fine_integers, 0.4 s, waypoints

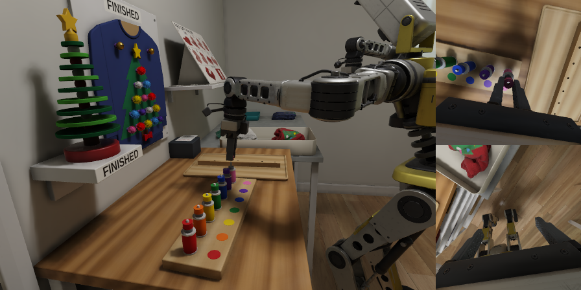R 306 -151 245, 0 0 -100, 0 -100 0, 110. L 308 541 114, 10 7 -99, 60 -80 0, 19. Base. Camera -279 989 356, 80 -54 -27, -58 -82 -5
30650,-15065,24484,-31415,4,-5,11000,30790,54085,11357,-29381,-9856,-1797,1899,0,0,0

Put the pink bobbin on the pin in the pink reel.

30648,-15064,24483,-31415,3,-4,11000,30712,54018,10002,-29390,-9834,-1794,1015,-11,2,3
